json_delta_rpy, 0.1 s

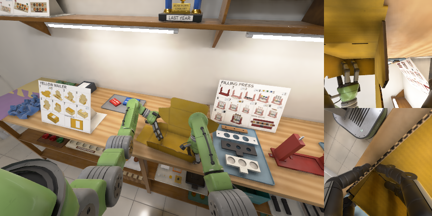R 469 -69 28, -17 -12 -98, 77 60 -21, 5, tips 19 -18 145, 18 2 144, -18 19 144, -18 -9 143. L 626 122 56, -2 -87 -50, 100 -6 7, 126, tips 19 101 127, 18 -102 129, -18 -102 129, -18 100 130. Base. Camera 115 23 681, 72 19 -67, 26 -97 0

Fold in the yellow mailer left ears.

{"right": {"grip": 0.00}, "left": {"position": {"x": 2.2, "y": 10.6, "z": 11.2}, "rotation": {"roll": 1.7, "pitch": 1.3, "yaw": -0.7}}}
